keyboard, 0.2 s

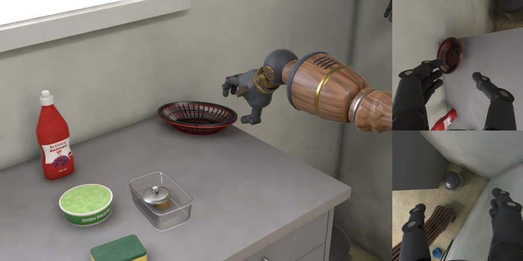R 633 498 1715, -38 92 -10, 35 24 91, 126, tips 0 -75 145, 23 74 147, 0 74 147, -23 74 147. L 92 563 1203, -32 67 67, 30 74 -60, 59, tips 0 39 145, 23 -37 147, 0 -38 146, -23 -38 147. Camera 702, -1 47 88, 100 3 0

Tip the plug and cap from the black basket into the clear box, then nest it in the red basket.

esc
